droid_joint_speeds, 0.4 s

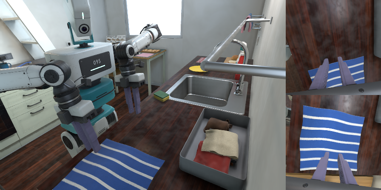R joints 133 69 -122 113 -77 81 128, 439 -325 1063, 18 8 -98, 98 4 18, 27. L joints 114 7 -100 96 -76 75 -2, 418 -64 1054, 16 -10 -98, 99 2 16, 28. Torso joints 396. Base. Camera 823 -566 1444, -52 73 -44, 83 55 -6

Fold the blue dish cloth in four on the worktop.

[0.04, 0.51, -0.06, 0.18, -0.19, 0.38, -0.22, 0.76, -0.08, -0.48, 0.02, -0.18, 0.11, 0.06, 0.26, 0.76, 0.000, 0.000, 0.000, 0.000]
